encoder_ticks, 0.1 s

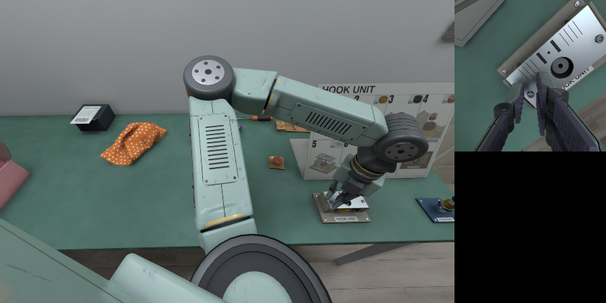R joints -38 108 86 128 73 82 -70, 555 -175 847, 0 0 -100, -33 -94 0, 14. Torso joints 599. Base. Head 22 50. Camera 228 29 1324, 60 24 -77, 37 -93 0
1614,3280,3026,3503,2880,2981,1251,14,599,0,0,2048,2298,2616

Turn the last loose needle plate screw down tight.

1608,3282,3026,3506,2878,2978,924,14,599,0,0,2048,2297,2616
